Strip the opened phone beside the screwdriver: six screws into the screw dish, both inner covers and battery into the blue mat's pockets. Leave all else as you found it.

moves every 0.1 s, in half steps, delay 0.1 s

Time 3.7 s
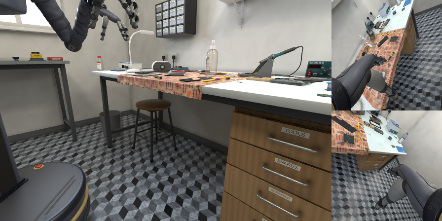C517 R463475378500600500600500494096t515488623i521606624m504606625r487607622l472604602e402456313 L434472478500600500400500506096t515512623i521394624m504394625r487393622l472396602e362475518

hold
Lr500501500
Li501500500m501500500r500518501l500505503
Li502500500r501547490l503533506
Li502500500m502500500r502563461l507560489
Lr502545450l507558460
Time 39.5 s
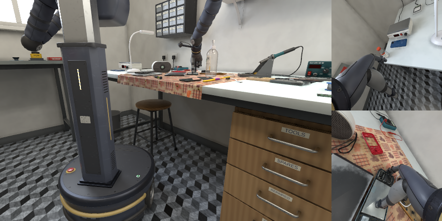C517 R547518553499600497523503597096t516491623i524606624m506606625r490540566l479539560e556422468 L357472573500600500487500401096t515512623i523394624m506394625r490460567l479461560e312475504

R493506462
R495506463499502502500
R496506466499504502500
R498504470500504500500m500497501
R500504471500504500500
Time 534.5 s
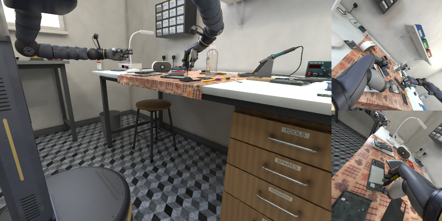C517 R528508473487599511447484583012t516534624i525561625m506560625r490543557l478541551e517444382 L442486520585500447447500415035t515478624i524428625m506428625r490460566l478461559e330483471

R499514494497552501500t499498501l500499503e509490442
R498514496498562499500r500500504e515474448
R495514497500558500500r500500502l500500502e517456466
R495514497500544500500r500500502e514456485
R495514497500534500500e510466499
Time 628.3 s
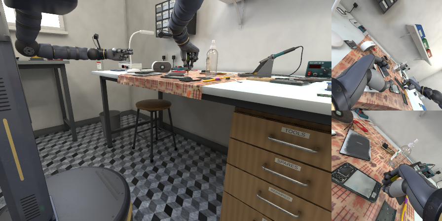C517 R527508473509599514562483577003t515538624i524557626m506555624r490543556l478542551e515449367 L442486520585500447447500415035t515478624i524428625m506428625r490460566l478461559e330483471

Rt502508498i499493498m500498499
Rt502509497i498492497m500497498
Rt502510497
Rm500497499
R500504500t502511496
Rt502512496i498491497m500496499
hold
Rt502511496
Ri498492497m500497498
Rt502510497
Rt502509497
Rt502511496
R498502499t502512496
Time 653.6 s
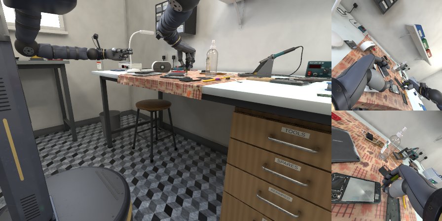C517 R525508472514598511584483551003t515538624i523557625m506554624r490541557l478541552e511456376 L441486520585500447447500415035t515478624i524428625m506428625r490460566l478461559e330483471

R503518495497466501500
R503518495497464501500
R503518495499464502500
R503518495499466502500
R503518495497466501500e514474483
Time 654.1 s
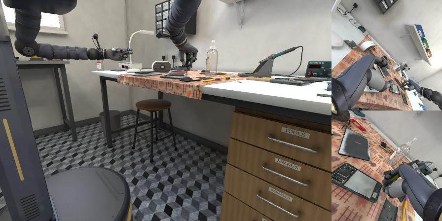C517 R525508472510598515563482575003t515538624i523557625m506554624r490542556l478542551e514451368 L441486520585500447447500415035t515478624i524428625m506428625r490460566l478461559e330483471

R503518495497464501500t499516494m500495498r500501500
R503518495498464503500
R503518495498466503500
R502518497497466501500
R502518497497464501500
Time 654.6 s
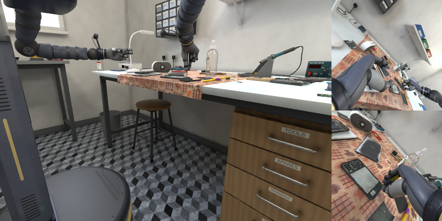C517 R526508472504598517535483592003t515538624i523557625m506555625r490543556l478542551e518443364 L442486519585500447447500415035t515478624i524428625m506428625r490460566l478461559e330483471

R502518497499464502500
R500520496498468503500
R503518495496472502500
R503518495497474501500
R503518495497474501500
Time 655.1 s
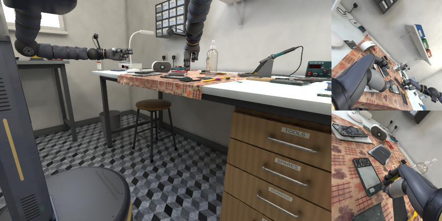C517 R526508472499598517506483598003t514538624i523557625m506555625r490543556l478542551e522430368 L442486519585500447447500415035t515478624i524428625m506428625r490460566l478461559e330483471

R505518496497472501500
R502518497497468501500
R502518497497466501500
R502518497497464501500
R502518497497466501500
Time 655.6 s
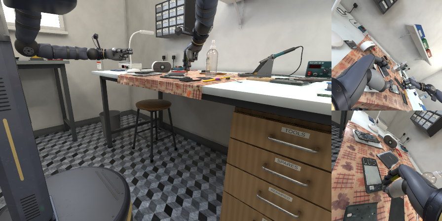C517 R526508472495599516478483596003t514538624i523557625m506555625r490543556l478542551e521436370 L442486519585500447447500415035t515478624i524428625m506428625r490460566l478461559e330483471

R501518498499470502500
R501518498500472500500
R501518498498476499500
R501518498497480501500
R501518498497482501500
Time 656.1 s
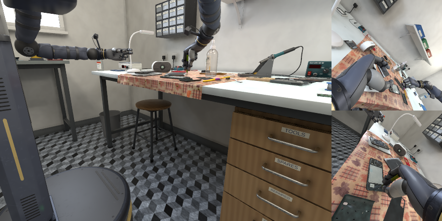C517 R527508472491598515454483587003t514538624i523557625m506555625r490543556l478542551e519441375 L442486519585500447447500415035t515478624i524428625m506428625r490460566l478461559e330483471

R501518498497486501500
R499518497498490499500
R499518497
hold
hold
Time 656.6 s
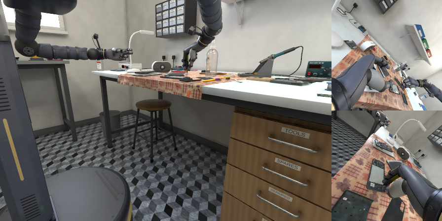C517 R527508472490598514446483583005t514537624i523558625m506555625r490543556l478542551e518442379 L441486519585500447447500415035t515478624i524428625m506428625r490460566l478461559e330483471

Rt500508497i499495498m500497499
Rt500501500i500500501m500499500
Rt500499500i500502500m500502500
Rt500497500i500503500m500503500
Rt500497500i500504500m500504500
Rt500493500i500507500m500509500r500499502l500499501
Ri500505500m500508500r500497503l501497503
Rr500498506l500499504
R499518497497500501500t501498500r500499504l501499503
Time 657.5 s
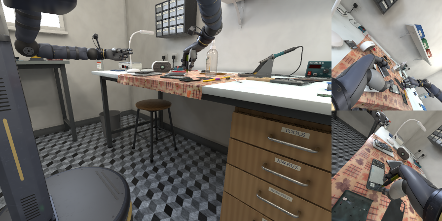C517 R527508472490598514446483583019t514530624i523565625m506564625r490541558l478540552e518442379 L441486520585500447447500415035t515478624i524428625m506428625r490460566l478461559e330483471

Rl500501504
R500518496497510501500r500500502l501499504e503498492
R500518496497528501500r500500502l501499504e507492471
R499518494497542501500r500500502e508490458
R497518493498548499500r500500502e510482459
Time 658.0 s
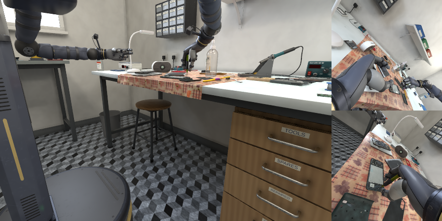C517 R527508472491599514455483588022t515529624i523566625m506566625r490540563l479539558e519440376 L441486520585500447447500415035t515478624i524428625m506428625r490460566l478461559e330483471

R496518495498552499500r500500502e511470472
R495520497497548501500r500500502e512456489
R497518498499536502500e511456505
R499518494499526502500e509464513
R497520493497522501500e505476510
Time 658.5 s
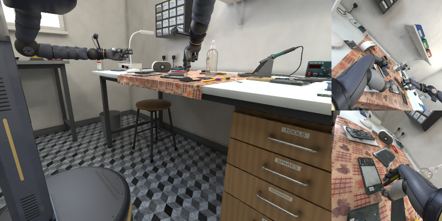C517 R526508472498598517495483598022t515529624i523566625m506566625r490540566l479539560e522430370 L441486519585500447447500415035t515478624i524428625m506428625r490460566l478461559e330483471

R496520495497522501500
R495518497499522502500
R498518496497522501500
R500520496497526501500
R499520497496542502500
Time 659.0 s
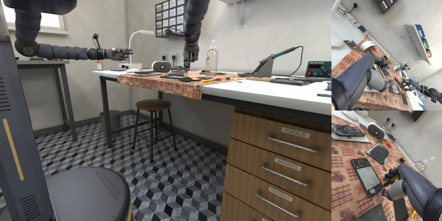C517 R525508472501598518516482597022t515529624i523566625m506566625r490540566l479539560e522432368 L441486520585500447447500415035t515478624i524428625m506428625r490460566l478461559e330483471

R499520497497558501500
R499520497497570501500
R498518499497580501500
R499518502497584501500
R499518502498584499500
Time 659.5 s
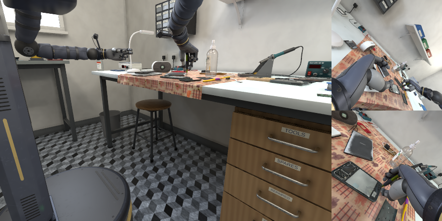C517 R525508472509599514565483574022t515529624i523566625m506566625r490540566l479539560e515450368 L441486519585500447447500415035t515478624i524428625m506428625r490460566l478461559e330483471

R497518501498584499500e462546578
R497518501499584502500e460536588
R499518502497576501500e458528584
R499518502497560501500e462520571
R497518501496540502500
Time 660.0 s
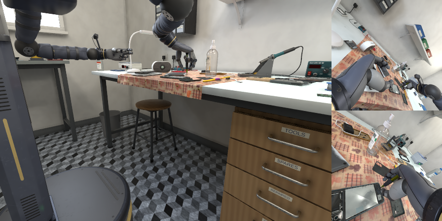C517 R525508473517598505598483509022t515529624i523566625m506566625r490540566l479539560e505460388 L441486520585500447447500415035t515478624i524428625m506428625r490460566l478461559e330483471

hold
hold
hold
hold
hold
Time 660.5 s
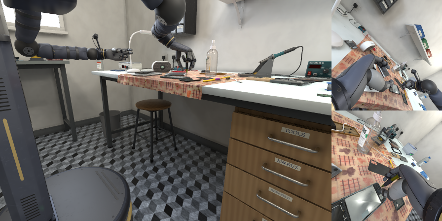C517 R525508473517598501598483492022t515529624i523566625m506566625r490540566l479539560e502461394 L441486520585500447447500415035t515478624i524428625m506428625r490460566l478461559e330483471

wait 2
Rt500503500i500495500m500495500
hold
Rt500503500i500495500m500495500
Rt500503501i500494500m500495500
Ri500495500m500495500
Rt500504500i500496500m500496500
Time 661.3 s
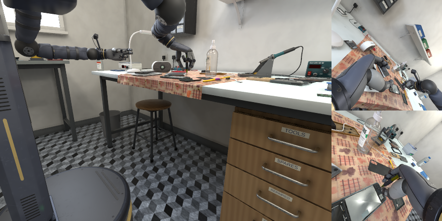C517 R525508473517598501598483492013t515532624i524560626m506560625r490540566l479539560e502461395 L441486520585500447447500415035t515478624i524428625m506428625r490460566l478461559e330483471

Rt500505500i500499500m500499500
Rt500505499i499496499m500498499
Rt501511496i499493497m499495497r500500497l500501498
Rt502517493i498489496m499491496l501500497
R500518496499498502500t501516494r500500497l501500497
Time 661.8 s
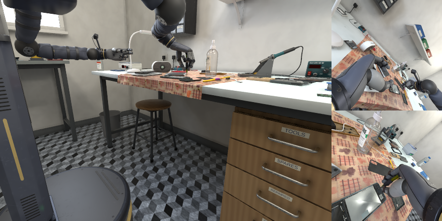C517 R525508473517598501598483492006t515536624i524557626m506557625r490540565l479539559e502461395 L441486520585500447447500415035t515478624i524428625m506428625r490460566l478461559e330483471

R500518496499494502500t501516493i498490496r500500497l501501497
R502518497499490502500t501517493i498489496m500493497r500500497l501500497
R500518496499486502500t501518493r500500497l500500498
R500518496499482502500t502518493r500500497l500500498
R500518496499478502500
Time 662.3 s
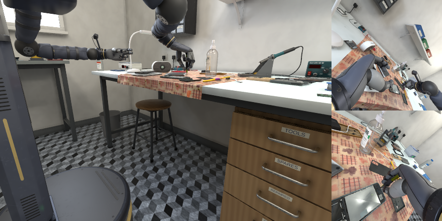C517 R525508473517598503598483499002t515537623i525555625m506555624r490540560l479539554e503461392 L441486520585500447447500415035t515478624i524428625m506428625r490460566l478461559e330483471

R500518496496474502500t503517494r500501498l500501498
R500518496496472502500t503516494r500501498
R502518494499468502500t502515495i497491497m500494498
R502518494499466502500t502514495i497492497m500495498r500501499l500501499
R502518494499466502500t502513496e518486461
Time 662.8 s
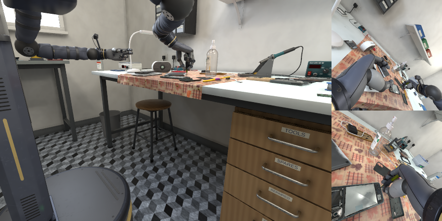C517 R525508473517598506596482524002t515537624i525555625m506555625r490541557l479540552e507459384 L441486520585500447447500415035t515478624i524428625m506428625r490460566l478461559e330483471

R502518494499466502500t502511496i498493497m500496498r499501499l500501499
R502518494498464503500t502510497m500497499r499501499
R502518494498464503500t502509497i498494498m500498499
R502518494499466502500r500502499
R502518494497466501500t501510497i498493498
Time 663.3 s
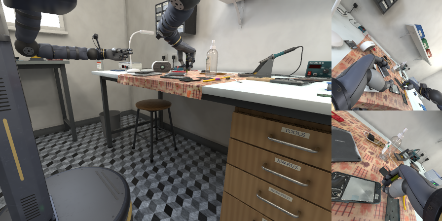C517 R525508472513598512583482553003t515537624i524556626m506555625r490542556l478542551e512455374 L441486520585500447447500415035t515478624i524428625m506428625r490460566l478461559e330483471

R503518495497464501500i498492497
R503518495499464502500m500497499
R503518495498466503500e513476480
R503518495496466502500e514472485
R503518495497464501500t502509497
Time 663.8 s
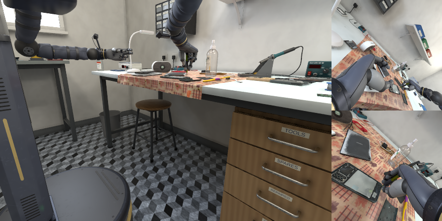C517 R525508472509598515561482577003t515537624i524556626m506555625r490543556l478542551e515449367 L441486519585500447447500415035t515478624i524428625m506428625r490460566l478461559e330483471

R503518495497464501500i498493498
R503518495497466501500m500498499
R503520495498466503500
R503520495498464503500t501508497
R502520494497464501500i498494497
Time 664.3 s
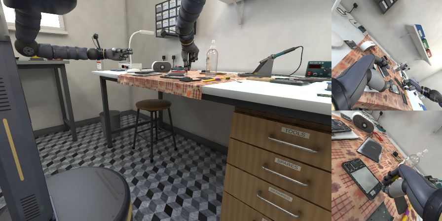C517 R526508472504598517532482593003t515537624i524556626m506555625r490543556l478542551e519441365 L441486519585500447447500415035t515478624i524428625m506428625r490460566l478461559e330483471

R500520496497468501500t501507498
R502520497496474502500t502509497i498493497
R503518495496476502500t502513496i498491497m500496498
R503518495497476501500t503517494i498489496m500494497
R505518496497474501500
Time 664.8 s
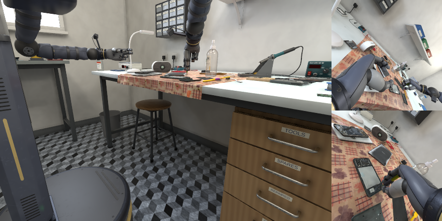C517 R526508472499598517504483598004t515537624i524556626m506555625r490543556l478542551e523428370 L441486520585500447447500415035t515478624i524428625m506428625r490460566l478461559e330483471

R503518495497470501500t502516494
R503518495497466501500t501515495m500495498
R502518497497464501500t501513495i497490496
R502518497497466501500m500496498
R502518497499468502500t501511496i498491496
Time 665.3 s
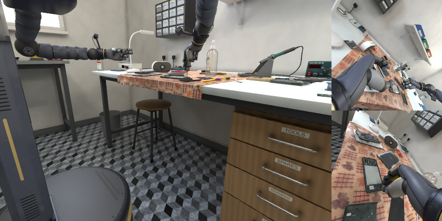C517 R526508472494599516476483596003t515538624i524556626m507555625r490543556l478542551e520437370 L441486519585500447447500415035t515478624i524428625m506428625r490460566l478461559e330483471

R502518497499472502500i498491497m499496499
R501518498498474499500
R499518497498478499500t502513496i497491497m500496498
R501518498497482501500t501512496
R501518498497486501500t501510497m500497499e496502521
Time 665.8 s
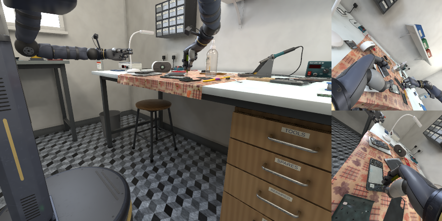C517 R527508472491598515453482587003t515537624i524556626m506554625r490543556l478542551e518441376 L441486519585500447447500415035t515478624i524428625m506428625r490460566l478461559e330483471

R502518497497490501500i498492497m500498499
R500518496498494499500t501509497
hold
Rt501508497
R501518498497500501500t501509497
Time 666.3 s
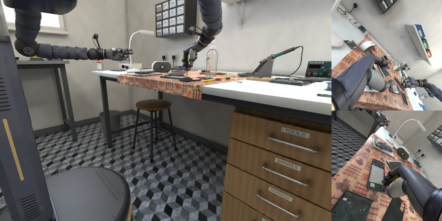C517 R527508472490598514446482583003t515537624i524556626m506555625r490543556l478542551e518441379 L441486520585500447447500415035t515478624i524428625m506428625r490460566l478461559e330483471

hold
Rt502512497i498491497m500497499
R500518496t501508498i499494498m500498499
Rt500502500i500499500m500499500
Rt500499500i500501500m500501500
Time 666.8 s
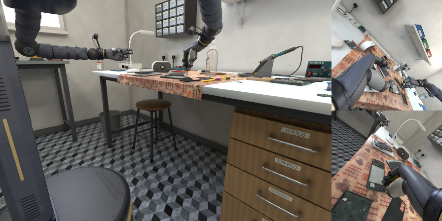C517 R527508472489598514447483583003t515537624i524556626m506555625r490543556l478542551e518441379 L441486520585500447447500415035t515478624i524428625m506428625r490460566l478461559e330483471

Rt500497500i499503500m500502500
Rt500496500i500504500m500504500
Rt500494500i500507500m500507500r500499501l500500501
Rt500494500i499509499m500510500r500498504l500499504
Ri499506499m500507500l500499503
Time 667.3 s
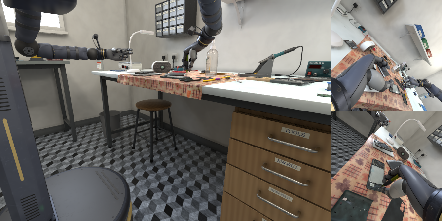C517 R527508472489598514447482583012t515532624i524561626m506559625r490543556l478542551e518441379 L442486520585500447447500415035t515478624i524428625m506428625r490460566l478461559e330483471

Rr500498506l501498505
Rr500499504l501500503
R499518497497504501500i500499500r500500504l500500503
R499518497497522501500r500500502l500500502
R499518494498540499500r500500502
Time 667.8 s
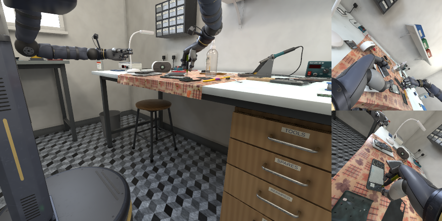C517 R527508472489598514448483583023t515528624i524566625m506566625r490541563l478540557e518441379 L441486520585500447447500415035t515478624i524428625m506428625r490460566l478461559e330483471

R497520493498548499500r500500502
R497520493497550501500r500500502l501500501e512470470
R498520496497550501500
R498518496497540501500
R496520495499526502500l500499501
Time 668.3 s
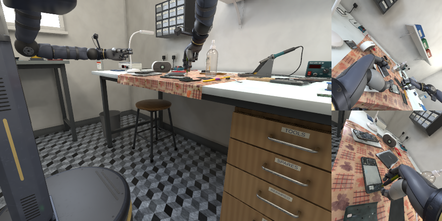C517 R527508472497599517488483598023t515528624i523566625m506566625r490541566l479540559e522433370 L441486519585500447447500415035t515478624i524428625m506428625r490460566l478461559e330483471

R499520494499522502500e506466513
R496520495496520502500e502484511
R495520497496520502500e498512496
R495520497497520501500e493538481
R499520494497520501500
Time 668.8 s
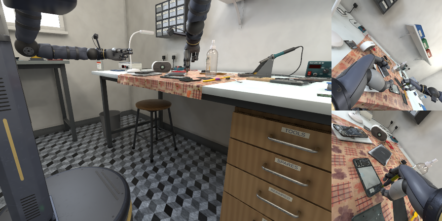C517 R526508472499598517509483598023t515528624i523566625m506566625r490541566l478539560e523426371 L441486520585500447447500415035t515478624i524428625m506428625r490460566l478461559e330483471

R502520494497526501500
R499520497497544501500
R499520497497562501500
R499520497497574501500e471574512
R498518499497580501500e472564537
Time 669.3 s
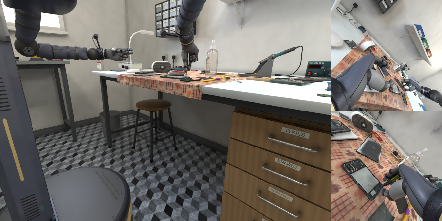C517 R525508472505598516543483589023t515528624i523566625m506566625r490541566l478539560e519442365 L441486519585500447447500415035t515478624i524428625m506428625r490460566l478461559e330483471

R499518502498584499500e469558556
R498518503498584499500e465552573
R496518502497584501500e461546582
R499518502499584502500e457540589
R499518502497574501500e458530580
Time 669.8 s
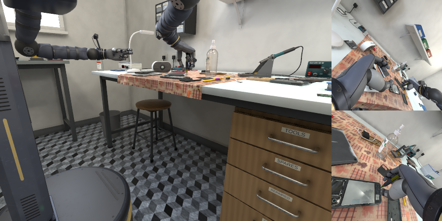C517 R525508473515598509592483534023t515528624i523566625m506566625r490541566l478539560e511455381 L441486519585500447447500415035t515478624i524428625m506428625r490460566l478461559e330483471

R497518501497556501500e463520564
R498518499497534501500
R499518497496514502500
hold
R500518496499502502500
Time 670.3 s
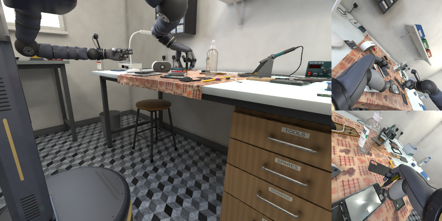C517 R525508473517598501598483492023t515528624i523566625m506566625r490541566l478539560e504459395 L441486520585500447447500415035t515478624i524428625m506428625r490460566l478461559e330483471

hold
R499518497
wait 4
Rt500505500i500496500m500496500
hold
Ri500496500m500496500
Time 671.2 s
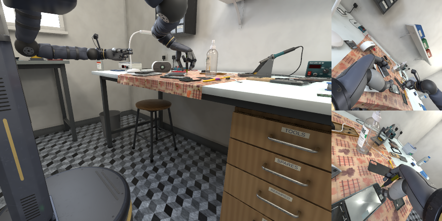C517 R525508473518598501598483491021t515529624i524565625m506566625r490541566l478539560e503459395 L441486520585500447447500415035t515478624i524428625m506428625r490460566l478461559e330483471

Rt500504500i500495500m500496500
Rt500504500m500496500
Rt500504500i500495500m500496500
Rt500502500i500498500
Rt501507498i499496499m500498499r500500499l500501499
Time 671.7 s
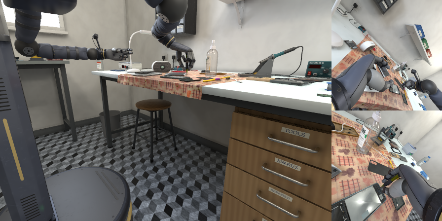C517 R525508473518598501598483491008t515536625i524558626m506558625r490541566l478539560e503459395 L441486520585500447447500415035t515478624i524428625m506428625r490460566l478461559e330483471

Rt501514494i499493497m500495497r500500497l501500497
Rt502519492i498491496m500493496
R499518497498498503500t502517493r500500497l501501497
R502518497499494502500t502518493i498490496m499494497r500500497l501501497
R502518497499490502500
R500518496497486501500r500500497l500500498
